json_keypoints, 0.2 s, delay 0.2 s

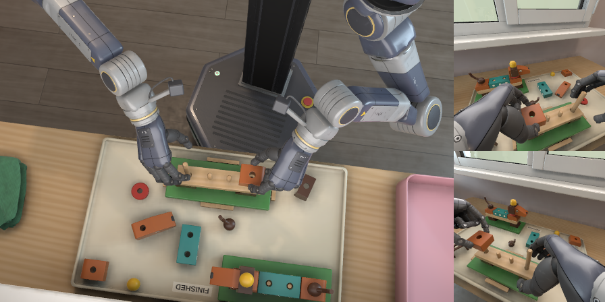R 435 -63 141, -12 49 -86, 97 24 0, 57, tips 15 11 124, 21 82 126, 4 82 126, -13 83 122, -27 85 109. L 419 89 156, 12 -56 -82, -98 -20 0, 24, tips 15 -20 124, 14 -73 125, 7 -45 63, -10 -42 56, -22 -41 51. Base. Camera 645 103 1053, -27 -9 -96, -33 94 0
{"right": {"points": [449.5, -121.1, 244.5, 397.8, -71.7, 140.8, 472.2, -53.5, 140.7], "thumb": [15.3, 10.8, 124.4], "index": [20.8, 82.5, 125.9], "middle": [4.2, 82.5, 125.6], "ring": [-12.6, 82.8, 121.6], "little": [-27.4, 84.5, 109.2]}, "left": {"points": [404.4, 156.3, 254.3, 397.0, 84.9, 155.6, 440.3, 93.7, 155.9], "thumb": [14.9, -19.8, 124.1], "index": [14.4, -72.9, 125.2], "middle": [6.6, -45.2, 62.5], "ring": [-9.9, -42.3, 55.9], "little": [-21.9, -41.5, 50.9]}, "base": [0.0, 0.0, 0.000]}

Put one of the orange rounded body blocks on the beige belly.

{"right": {"points": [449.5, -121.0, 244.6, 397.7, -71.7, 140.9, 472.3, -53.4, 140.7], "thumb": [15.3, 10.3, 124.4], "middle": [4.2, 83.0, 125.6], "ring": [-12.5, 83.1, 121.6], "little": [-27.5, 84.7, 109.2]}, "left": {"points": [404.9, 158.7, 246.8, 405.5, 86.8, 149.7, 434.0, 92.7, 149.8], "thumb": [16.3, -41.5, 119.1], "index": [17.5, -51.2, 119.4], "middle": [6.6, -44.9, 62.7], "ring": [-10.0, -42.5, 55.8], "little": [-21.5, -41.5, 51.1]}}
